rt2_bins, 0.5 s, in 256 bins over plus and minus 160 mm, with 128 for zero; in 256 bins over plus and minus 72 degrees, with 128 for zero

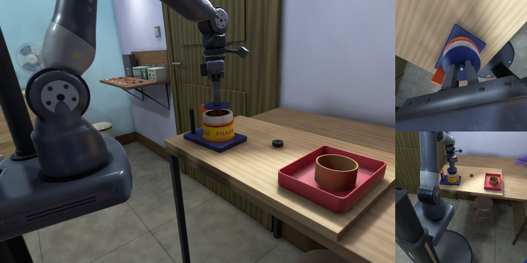R 479 58 962, 0 0 -100, -48 -88 0, 22. Base. Camera 118 -603 1134, 37 86 -34, 90 -42 -8

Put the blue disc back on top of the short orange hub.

0 128 128 123 128 128 128 255 128 128 128
